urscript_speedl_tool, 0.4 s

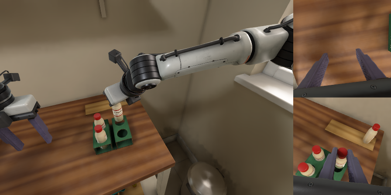R -118 325 393, -44 73 52, 75 0 66, 24. L -366 383 249, 0 100 0, 95 0 32, 71. Base. Camera 1350, 0 62 78, 100 0 0

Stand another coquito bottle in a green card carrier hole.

speedl(in_tool([-0.011, -0.007, -0.012, 0.00, 0.00, 0.00]), a=5) # right
rq_move(255) # right
speedl(in_tool([0.000, 0.000, 0.000, 0.00, 0.00, 0.00]), a=5) # left
rq_move(115) # left
set_base([0.000, 0.000, 0.000])
